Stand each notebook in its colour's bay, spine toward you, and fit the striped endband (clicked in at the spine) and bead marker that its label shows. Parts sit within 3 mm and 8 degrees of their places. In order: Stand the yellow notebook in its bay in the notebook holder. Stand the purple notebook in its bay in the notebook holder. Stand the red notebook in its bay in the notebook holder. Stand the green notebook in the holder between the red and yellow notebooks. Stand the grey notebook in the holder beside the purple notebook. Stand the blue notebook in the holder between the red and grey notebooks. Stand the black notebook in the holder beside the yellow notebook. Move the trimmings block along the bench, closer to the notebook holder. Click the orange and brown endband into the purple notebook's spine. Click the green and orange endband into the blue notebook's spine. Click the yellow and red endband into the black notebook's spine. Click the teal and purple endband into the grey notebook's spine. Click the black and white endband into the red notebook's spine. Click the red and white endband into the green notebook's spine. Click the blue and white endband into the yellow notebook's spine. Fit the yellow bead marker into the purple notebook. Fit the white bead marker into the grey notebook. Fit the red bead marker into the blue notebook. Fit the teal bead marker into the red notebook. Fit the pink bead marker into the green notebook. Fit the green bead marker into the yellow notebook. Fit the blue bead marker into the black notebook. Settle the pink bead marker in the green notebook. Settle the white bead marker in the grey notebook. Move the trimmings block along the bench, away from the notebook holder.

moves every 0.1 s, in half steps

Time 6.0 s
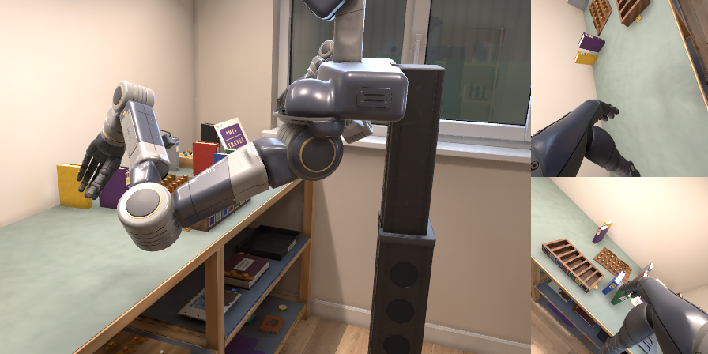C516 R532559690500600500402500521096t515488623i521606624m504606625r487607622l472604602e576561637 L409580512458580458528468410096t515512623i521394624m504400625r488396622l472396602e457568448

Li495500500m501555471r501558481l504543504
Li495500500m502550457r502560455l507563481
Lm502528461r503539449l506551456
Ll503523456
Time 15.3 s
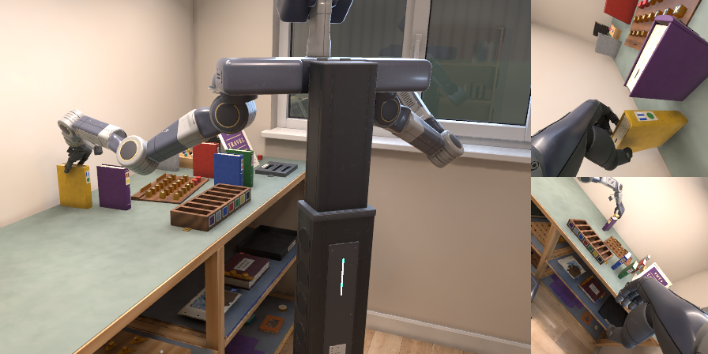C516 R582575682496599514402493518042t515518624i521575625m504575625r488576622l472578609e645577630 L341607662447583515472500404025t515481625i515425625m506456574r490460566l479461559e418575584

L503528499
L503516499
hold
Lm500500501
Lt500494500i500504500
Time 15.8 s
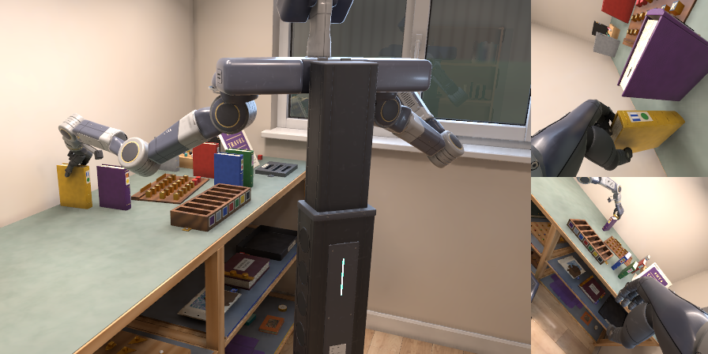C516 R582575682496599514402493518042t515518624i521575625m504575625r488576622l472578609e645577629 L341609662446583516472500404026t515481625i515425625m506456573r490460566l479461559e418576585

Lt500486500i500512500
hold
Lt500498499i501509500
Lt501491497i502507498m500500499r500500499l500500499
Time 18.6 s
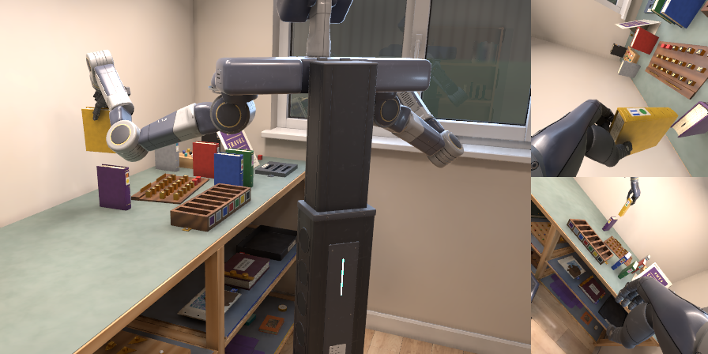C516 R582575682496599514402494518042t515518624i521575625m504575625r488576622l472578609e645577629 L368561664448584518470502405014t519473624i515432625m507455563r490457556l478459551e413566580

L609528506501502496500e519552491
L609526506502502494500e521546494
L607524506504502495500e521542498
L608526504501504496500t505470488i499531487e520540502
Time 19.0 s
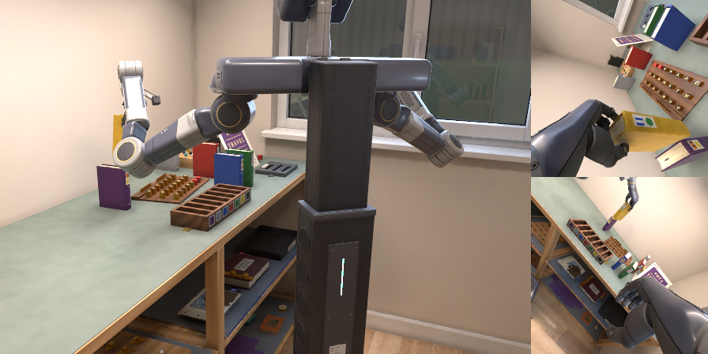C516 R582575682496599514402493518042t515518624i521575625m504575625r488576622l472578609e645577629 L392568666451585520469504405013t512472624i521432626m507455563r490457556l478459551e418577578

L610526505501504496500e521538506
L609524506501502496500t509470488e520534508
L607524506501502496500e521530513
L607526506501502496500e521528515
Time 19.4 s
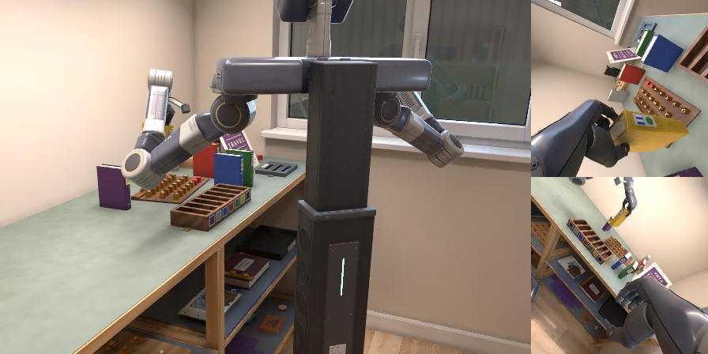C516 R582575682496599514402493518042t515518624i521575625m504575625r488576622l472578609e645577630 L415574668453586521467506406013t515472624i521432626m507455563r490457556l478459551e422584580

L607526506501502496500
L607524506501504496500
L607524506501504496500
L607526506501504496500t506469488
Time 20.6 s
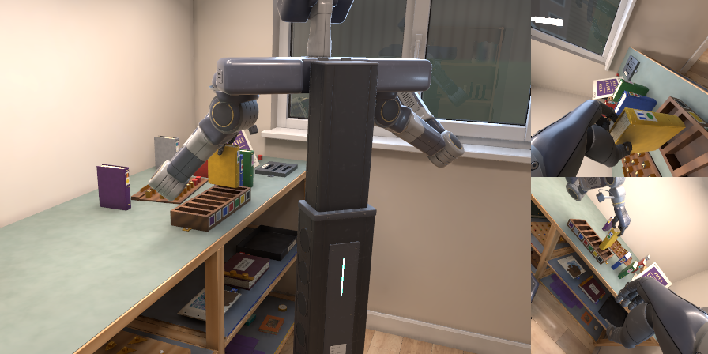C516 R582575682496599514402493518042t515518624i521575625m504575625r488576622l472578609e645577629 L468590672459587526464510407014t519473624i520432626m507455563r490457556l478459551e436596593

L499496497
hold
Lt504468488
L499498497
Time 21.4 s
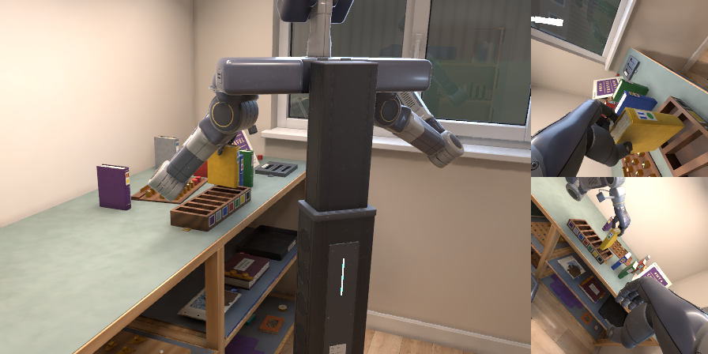C516 R582575682496599514402493518042t515518624i521575625m504575625r488576622l472578609e645577629 L467590672459587526463510407014t520473625i520432626m507455563r490457556l478459551e436596593

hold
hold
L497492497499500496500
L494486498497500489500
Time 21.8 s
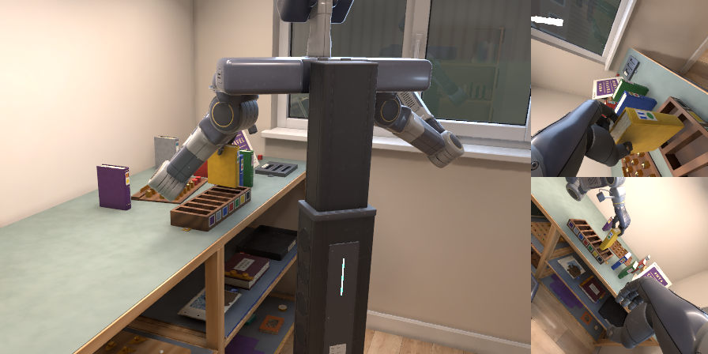C516 R582575682496599514402493518042t515518624i521575625m504575625r488576622l472578609e645577629 L467590672460588525464510407014t520473625i520432626m507455563r490457556l478459551e436596593

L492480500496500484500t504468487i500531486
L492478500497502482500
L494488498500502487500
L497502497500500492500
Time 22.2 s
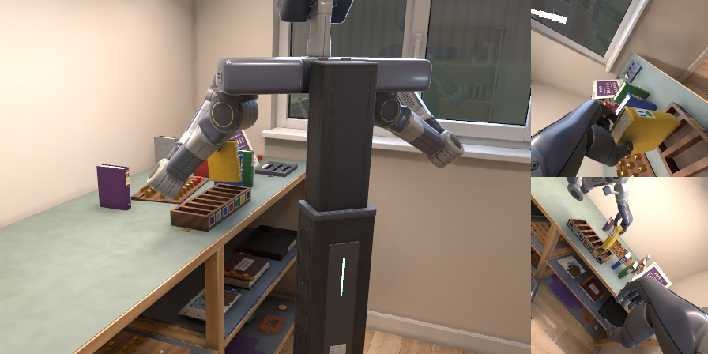C516 R582575682496599514402493518042t515518624i521575625m504575625r488576622l472578609e645577629 L466587672470592524464512408014t521473625i518433625m507455563r490457556l478459551e435595593

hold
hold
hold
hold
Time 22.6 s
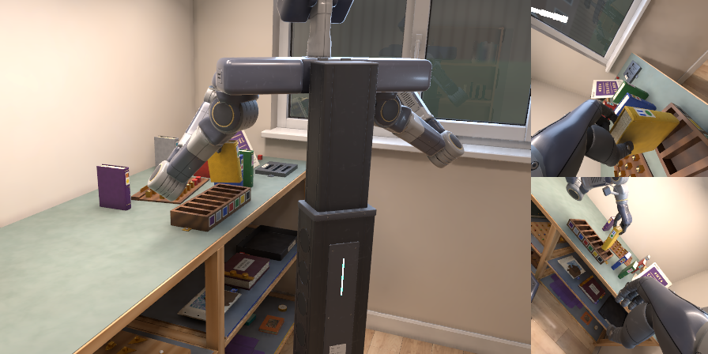C516 R582575682496599514402493518042t515518624i521575625m504575625r488576622l472578609e645577629 L466588672471593524464513407014t522473625i518433625m507455563r490457556l478459551e436595592

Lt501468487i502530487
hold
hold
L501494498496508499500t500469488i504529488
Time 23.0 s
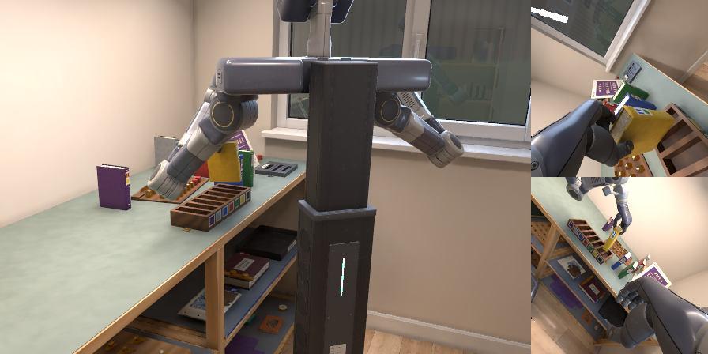C516 R582575682496599514402493518042t515518624i521575625m504575625r488576622l472578609e645577629 L466588672471593524464513407014t522473624i515433625m507455563r490457556l478459551e436595593

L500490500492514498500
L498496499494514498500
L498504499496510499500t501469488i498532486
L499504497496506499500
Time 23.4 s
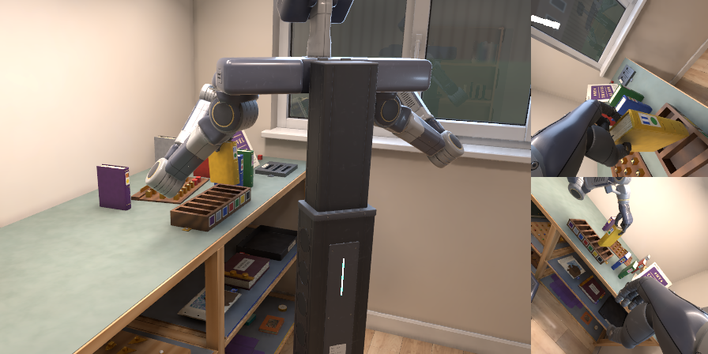C516 R582575682496599514402493518042t515518624i521575625m504575625r488576622l472578609e645577629 L466588673474594522456509411013t517472624i523433626m507455563r490457556l478459551e434594593

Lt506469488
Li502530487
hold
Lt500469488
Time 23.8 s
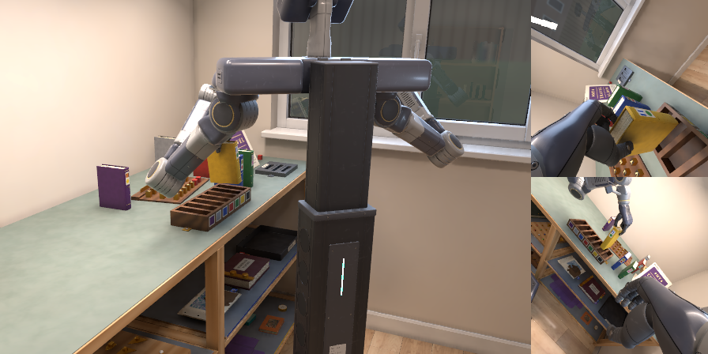C516 R582575682496599514402493518042t515518624i521575625m504575625r488576622l472578609e645577629 L466588673475594521455508411014t521473625i519433625m507455563r490457556l478459551e434594593

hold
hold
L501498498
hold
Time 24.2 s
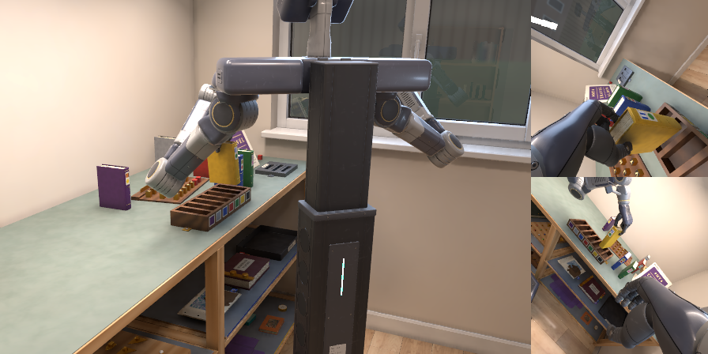C516 R582575682496599514402493518042t515518624i521575625m504575625r488576622l472578609e645577629 L466588673475594521455508411014t519473625i520432625m507455563r490457556l478459551e434594593

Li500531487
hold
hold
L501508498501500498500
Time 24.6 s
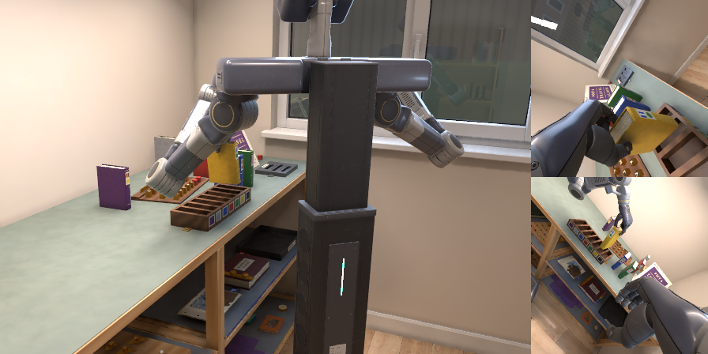C516 R582575682496599514402493518042t515518624i521575625m504575625r488576622l472578609e645577629 L466588673475594521455508411014t519473625i517433625m507455563r490457556l478459551e434594593

L501520498499498497500
L501522496499498497500
L501516496
L501510498
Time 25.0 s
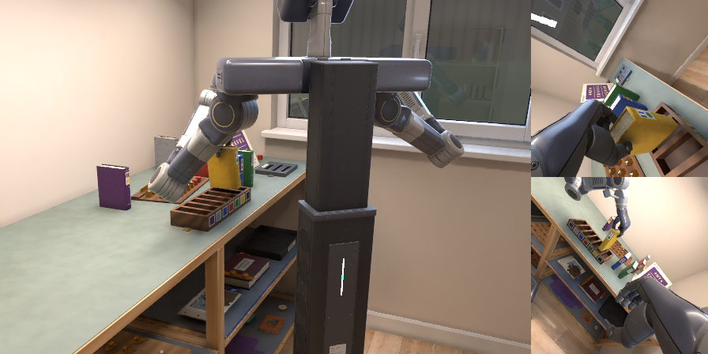C516 R582575682496599514402493518042t515518624i521575625m504575625r488576622l472578609e645577629 L466593673476595520456508411014t519473625i517433625m507455563r490457556l478459551e436597591

L499506497
L495502494
L494500492
L492500491
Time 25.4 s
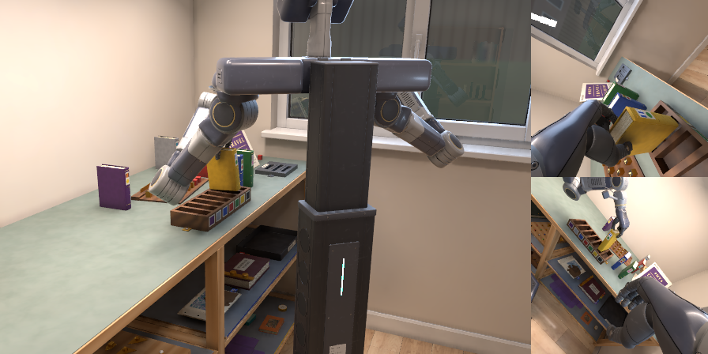C516 R582575682496599514402493518042t515518624i521575625m504575625r488576622l472578609e645577629 L465594672476595520456508411014t519473625i517433625m507455563r490457556l478459551e437598589

L492500493
L492502498
L496504501
L499508502499500502500
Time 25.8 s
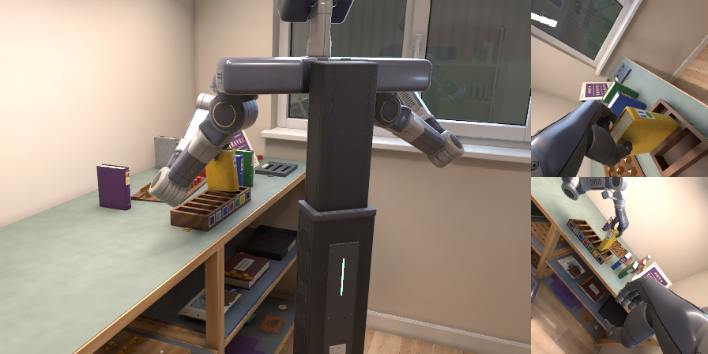C516 R582575682496599514402493518042t515518624i521575625m504575625r488576622l472578609e645577629 L464595672476595521456508411014t519473624i517433625m507455563r490457556l478459551e437599588

L503514505499500504500t500469488
L508518507496500507500
L514522509492500512500
L516528509491500516500
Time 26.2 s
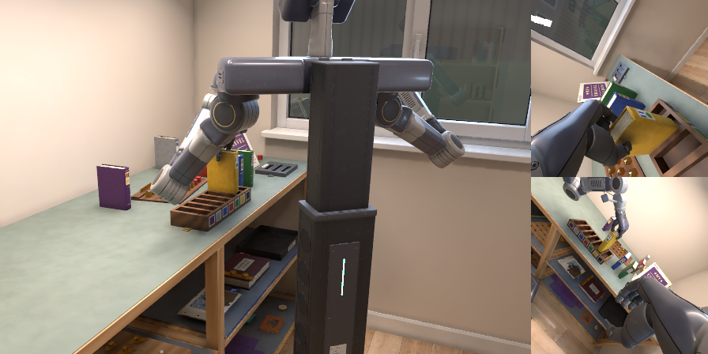C516 R583575682496599514402493518042t515518624i521575625m504575625r488576622l472578609e645577630 L467596674471594519455504411013t518472624i517432625m507455563r490457556l478459551e437597591

L519536506491502514500
L515544500t502469488i504531488
L508546496e510516482
L502552492492502500500
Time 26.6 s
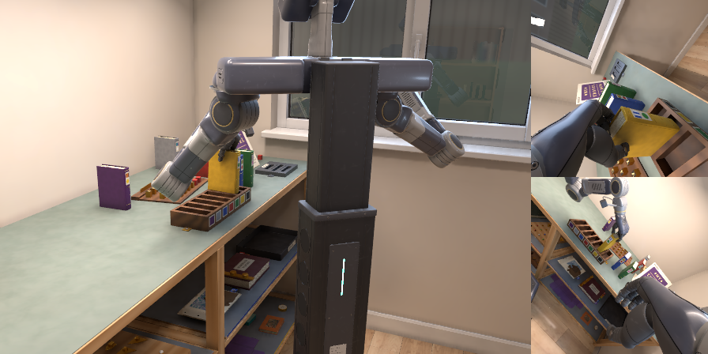C516 R583575682496599514402493518042t515518624i521575625m504575625r488576622l472578609e645577630 L469598676464591519456501410014t513472624i516431625m507454564r490457556l478459551e437596594

L500556492
hold
hold
hold
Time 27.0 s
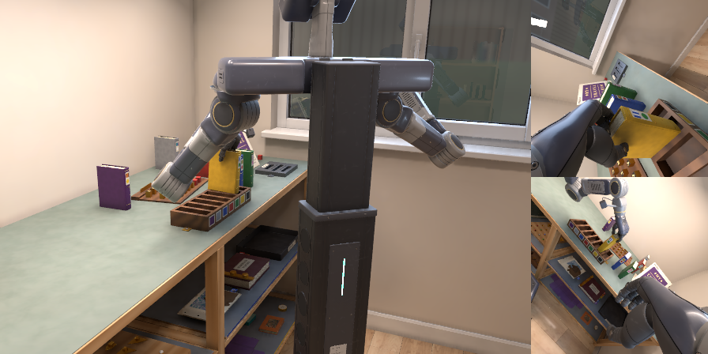C516 R583575682496599514402493518042t515518624i521575625m504575625r488576622l472578609e645577630 L469598676464591520456502410014t513471624i516431625m507454564r490457556l478459551e438597594

L498526493494502500500
L499500496498500499500
L503496499500502500500
hold
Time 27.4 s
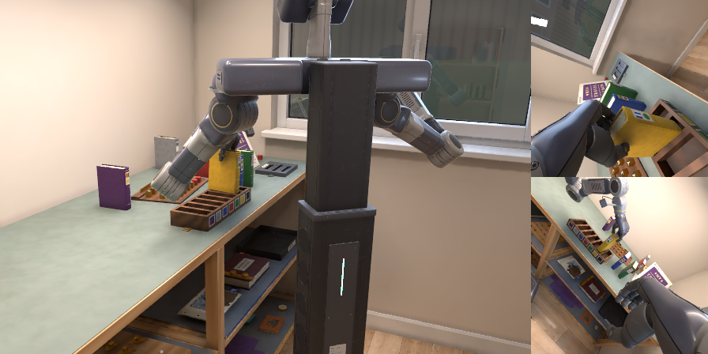C516 R582575683496599513402494518042t515518624i521575625m504575625r488576622l472578609e645577630 L469598676464591520456502410013t514472624i517431626m507455563r490457556l478459551e438597594

hold
hold
L499500496500500500500
L499500497
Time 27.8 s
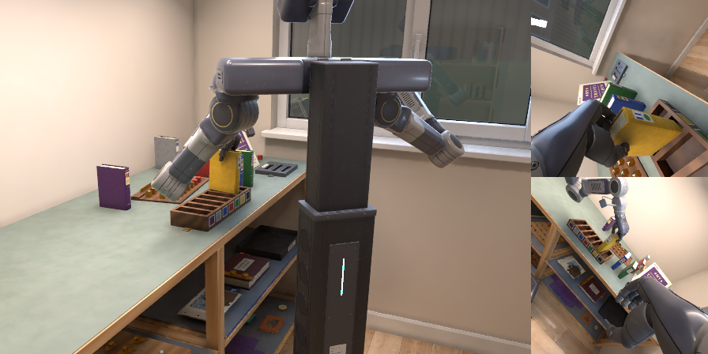C516 R582575682496599514402493518042t515518624i521575625m504575625r488576622l472578609e645577630 L470598676464591520456502410013t514472624i517431626m507455563r490457556l478459551e438597594

hold
hold
L499490497
L499482497
L501476498
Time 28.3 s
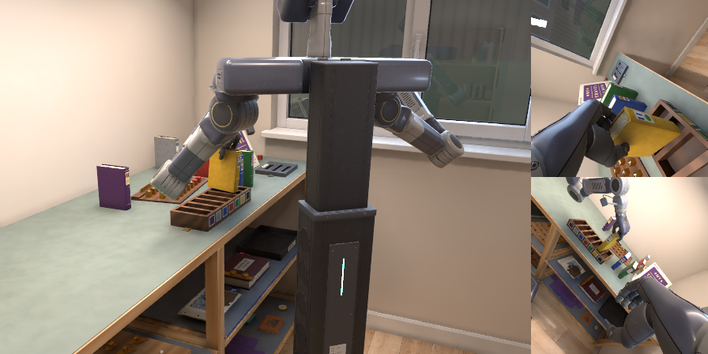C516 R582575682496599514402493518042t515518624i521575625m504575625r488576622l472578609e645577630 L470596676464591519456502410013t514472624i518431626m507455563r490457556l478459551e437596595

L501476498
L499482497
hold
hold
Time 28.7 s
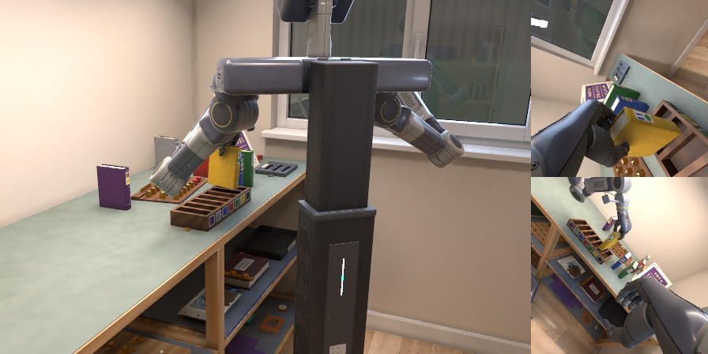C516 R582575682496599514402493518042t515518624i521575625m504575625r488576622l472578609e645577630 L469593676464591520456502410013t514472624i518431626m507455563r490457556l478459551e436594598

hold
hold
hold
L501498496
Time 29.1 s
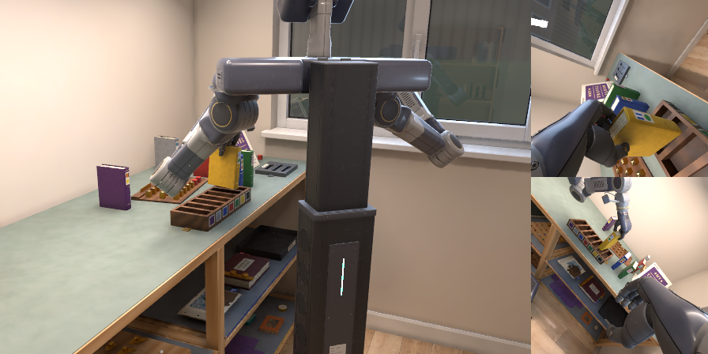C516 R582575682496599514402493518042t515518624i521575625m504575625r488576622l472578609e645577630 L469593676464591520456502410013t514472624i518431626m507455563r490457556l478459551e436594597

hold
hold
hold
L495490494504498493500
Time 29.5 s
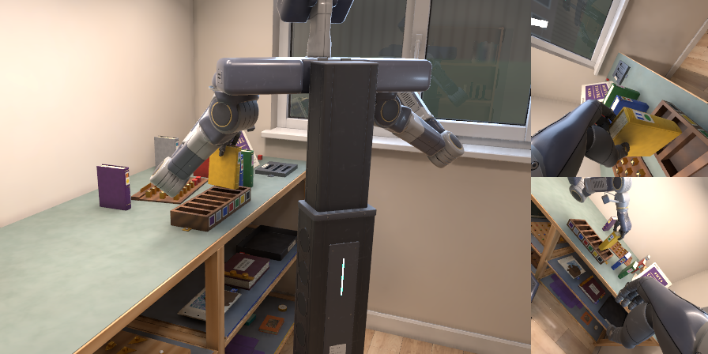C516 R582575682496599514402493518042t515518624i521575625m504575625r488576622l472578609e645577630 L470593676465591520456502410013t514472624i518431626m507455563r490457556l478459551e436594597

L491484489509494486500
L486478483512490481500
L484476483513490477500
L488486484510492482500
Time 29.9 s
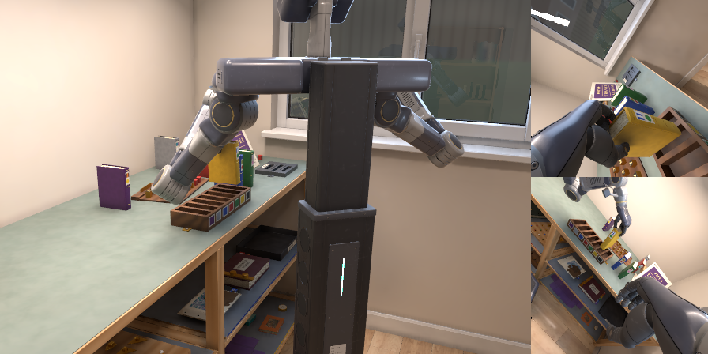C516 R582575682496599514402493518042t515518624i521575625m504575625r488576622l472578609e645577630 L467589673477594526463516408013t514472624i518431626m507455563r490457556l478459551e438598591

L493498489506494487500
L497502495e505508485
Le495500494
hold
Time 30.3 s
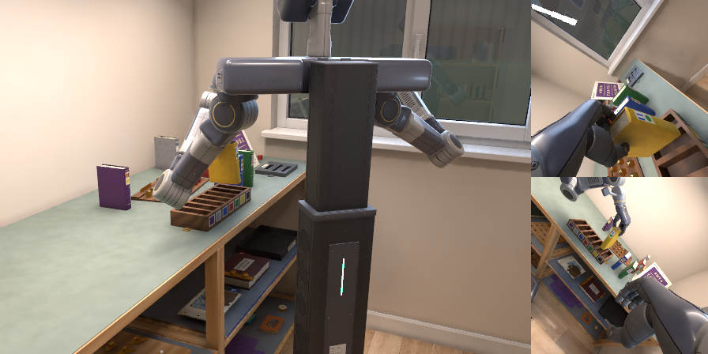C516 R582575682496599514402493518042t515518624i521575625m504575625r488576622l472578609e645577630 L467590673480594527466519408013t514472624i518431626m507455563r490457556l478459551e440600588

hold
hold
hold
hold
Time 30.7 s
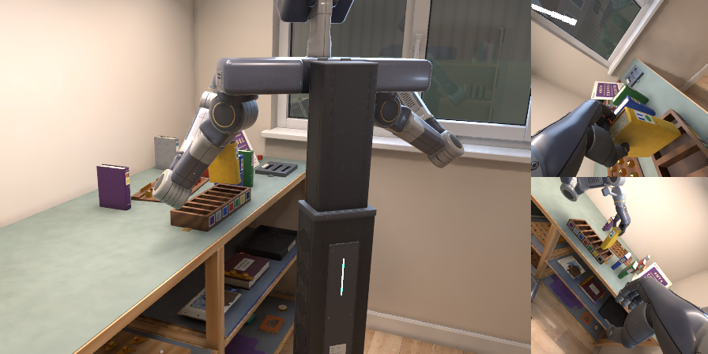C516 R582575682496599514402493518042t515518624i521575625m504575625r488576622l472578609e645577630 L467590673480594527466519408013t514472624i518431626m507455563r490457556l478459551e439600588

L499514496499500496500
L499528496500498492500
L499526496500498494500
L501516496
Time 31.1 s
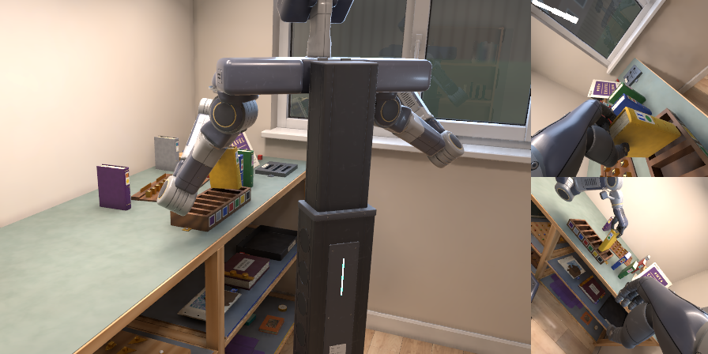C516 R582575682496599514402493518042t515518624i521575625m504575625r488576622l472578609e645577630 L467595672484595526467520408013t514472624i518431626m507455563r490457556l478459551e443604584

L499510497
L499506497
L497502495
L494500492t506469487
